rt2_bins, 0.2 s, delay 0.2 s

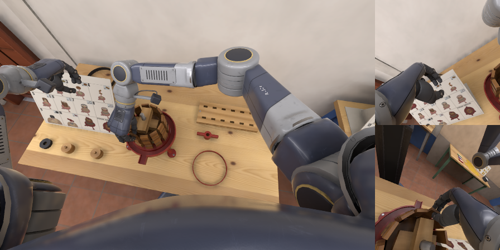R 333 180 228, -1 0 -100, -88 48 1, 5, tips 15 37 124, 23 57 125, 6 56 125, -10 43 56, -22 42 50. L 474 341 358, 17 -4 -98, -96 20 -18, 18, tips 15 -30 125, 24 -63 126, 6 -63 126, -10 -41 66, -22 -39 60. Base. Head -5 65. Camera 94 -3 794, 42 -4 -91, -9 -100 0

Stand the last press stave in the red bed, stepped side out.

0 128 129 124 126 128 128 255 127 124 130 128 129 129 128 130 128 128 128 128 128 128 128 128 128 128 128 128 128 207 128 128 128 128 128 128 128 128 128 128 128 128 128 128 128 128 128 128 128 128
